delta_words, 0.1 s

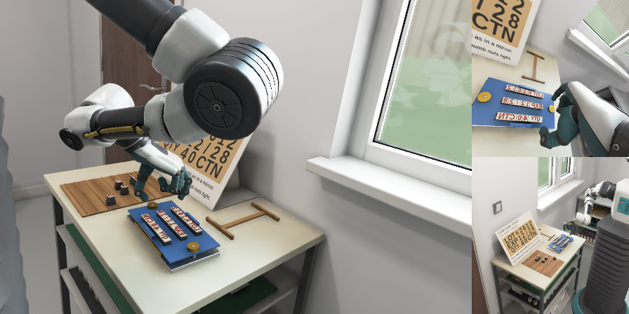R -122 329 629, 0 100 0, 96 0 28, 40, tips 15 9 116, 15 85 117, 7 43 74, -10 41 66, -21 40 60. Base. Camera 458, 4 33 94, 99 -11 0

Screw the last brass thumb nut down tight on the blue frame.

R right 2 up 2 near 6 tipaway 0 close 1t500500500i500500500m500500500r500500499l500500500 B500500500
